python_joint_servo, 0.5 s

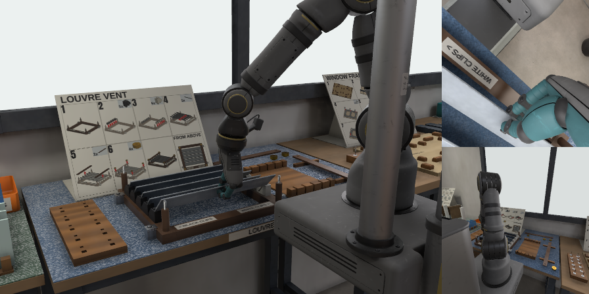R joints -34 7 17 132 -7 32 -118, 301 236 80, 70 2 -72, -71 16 -68, 0, tips 12 33 104, 20 42 106, 5 45 104. Torso joints 522. Base. Camera -467 687 421, 83 -49 -26, -51 -86 -1
arm.servo_j([-0.588, 0.117, 0.299, 2.306, -0.116, 0.560, -2.056])
arm.gripper.move(0.000)
arm.move_thumb(0.012, 0.033, 0.104)
arm.move_index(0.020, 0.042, 0.106)
arm.move_middle(0.005, 0.045, 0.104)
torso.move(0.522)
base.move(0.000, 0.000, 0.000)

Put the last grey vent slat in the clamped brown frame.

arm.servo_j([-0.579, 0.128, 0.295, 2.304, -0.115, 0.549, -2.065])
arm.move_thumb(0.016, 0.047, 0.099)
arm.move_index(0.019, 0.039, 0.103)
arm.move_middle(0.004, 0.040, 0.102)
